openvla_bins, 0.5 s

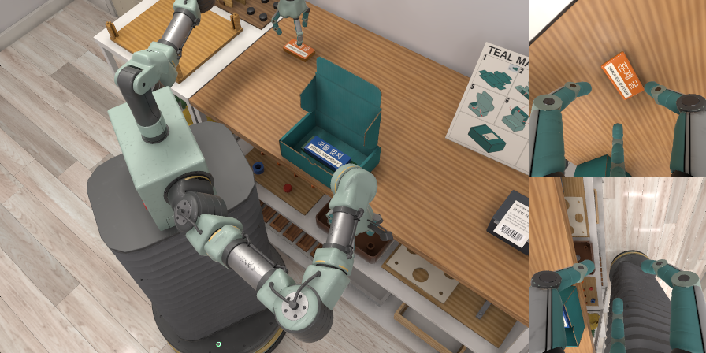R 213 149 1312, 12 55 83, -94 33 -8, 76, tips 0 -46 146, 40 23 146, -40 23 147. L 99 -485 1815, 12 55 83, 69 -65 34, 86, tips 0 52 147, 44 -25 147, -44 -25 147. Base. Camera 1346, -12 -55 -83

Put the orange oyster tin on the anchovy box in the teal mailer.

128 128 128 128 128 128 136 128 128 128 128 128 128 128 128 128 135 150 161 127 124 123 168 128 131 128 131 126 128 125 126 128 128 128 128
